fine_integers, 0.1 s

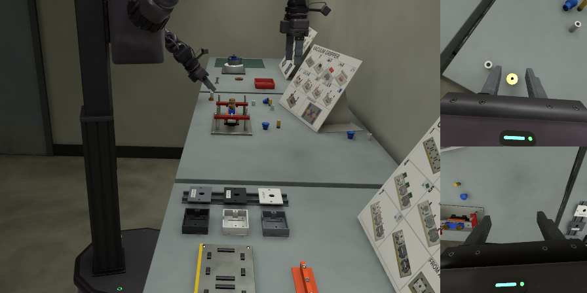R 493 -349 1156, 0 0 -100, -10 -100 0, 79. L 389 323 911, 64 10 -76, 15 -99 0, 41. Base. Camera -57 -1633 1390, 23 91 -36, 97 -24 2
49339,-34902,115564,31359,-1526,-6,7904,38872,32261,91118,-28894,-2256,-10707,4111,0,0,0

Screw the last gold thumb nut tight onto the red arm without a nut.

49349,-34893,115555,31353,-1527,-11,7904,38959,32379,90000,-28512,-838,-12662,4111,-4,-5,3
